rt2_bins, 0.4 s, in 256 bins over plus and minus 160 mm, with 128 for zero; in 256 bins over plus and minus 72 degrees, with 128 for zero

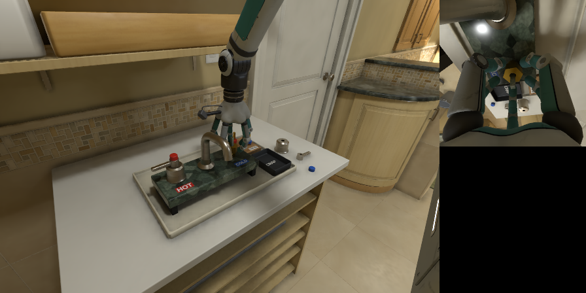R 613 -120 117, 0 -1 -100, 25 -97 1, 51, tips 0 -33 147, 33 -11 147, 20 27 147, -20 28 147, -33 -11 147. Base. Camera 205 346 469, 61 -61 -51, -71 -71 0

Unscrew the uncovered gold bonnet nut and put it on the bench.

0 128 128 124 129 128 128 200 128 134 128 122 130 128 124 123 128 131 124 128 133 130 128 128 128 128
